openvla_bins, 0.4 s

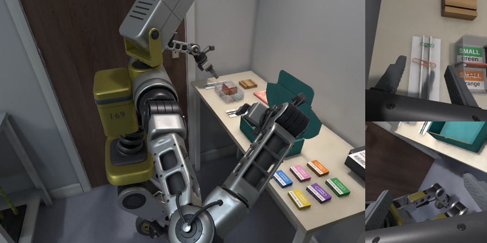R 212 8 727, -3 4 100, 81 59 0, 110. L 193 -284 1510, 64 56 52, 17 56 -81, 60. Base. Camera 720, -4 -82 -58

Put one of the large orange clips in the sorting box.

128 128 128 128 128 128 255 131 134 133 128 128 128 139 128 128 128
